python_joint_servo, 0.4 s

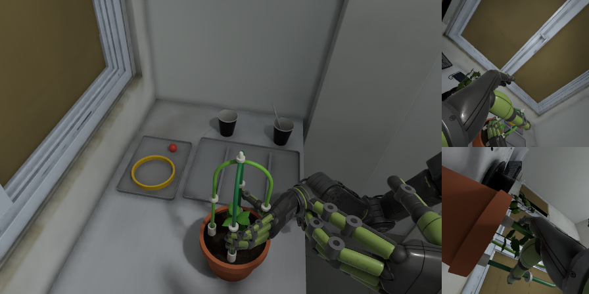R joints 10 14 2 124 34 -44 -96, 557 -232 185, 95 -31 -4, 32 95 8, 96, tips -1 -18 118, 25 112 119, 2 111 121, -15 115 116, -29 119 90. L joints 89 29 -49 118 44 -66 133, 471 -38 497, 25 -96 -10, -97 -25 -5, 96, tips 15 12 123, 21 -106 124, 4 -106 125, -13 -107 122, -28 -104 102. Torso joints 294. Base. Camera 671 154 781, -14 -71 -69, -99 15 4
right.servo_j([0.180, 0.246, 0.040, 2.165, 0.591, -0.762, -1.674])
right.gripper.move(0.096)
right.move_thumb(-0.001, -0.018, 0.118)
right.move_index(0.025, 0.112, 0.119)
right.move_middle(0.002, 0.111, 0.121)
right.move_ring(-0.015, 0.115, 0.116)
right.move_little(-0.029, 0.119, 0.090)
left.servo_j([1.561, 0.505, -0.854, 2.059, 0.770, -1.153, 2.317])
left.gripper.move(0.096)
left.move_thumb(0.015, 0.012, 0.123)
left.move_index(0.021, -0.106, 0.124)
left.move_middle(0.004, -0.106, 0.125)
left.move_ring(-0.013, -0.107, 0.122)
left.move_little(-0.028, -0.104, 0.102)
torso.move(0.294)
base.move(0.000, 0.000, 0.000)

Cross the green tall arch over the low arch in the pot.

right.servo_j([0.173, 0.251, 0.039, 2.159, 0.595, -0.753, -1.675])
right.move_thumb(-0.001, -0.006, 0.122)
right.move_index(0.026, 0.108, 0.121)
right.move_middle(0.002, 0.107, 0.122)
right.move_ring(-0.016, 0.109, 0.118)
right.move_little(-0.028, 0.119, 0.090)
left.servo_j([1.560, 0.504, -0.855, 2.058, 0.770, -1.152, 2.317])
